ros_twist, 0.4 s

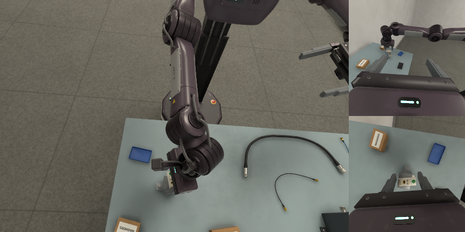R 724 -229 963, 8 -32 -94, -97 -24 0, 58. L 493 125 1227, 17 -94 -30, -97 -21 9, 110. Camera 834 -266 1542, -50 8 -86, -3 99 10

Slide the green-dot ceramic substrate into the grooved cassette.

right_twist: {linear: {x: -0.016, y: 0.002, z: 0.018}, angular: {x: -0.10, y: -0.05, z: 0.49}}
right_gripper: {position: 0.058}
left_twist: {linear: {x: 0.000, y: -0.001, z: 0.000}, angular: {x: 0.00, y: 0.00, z: 0.00}}
left_gripper: {position: 0.110}
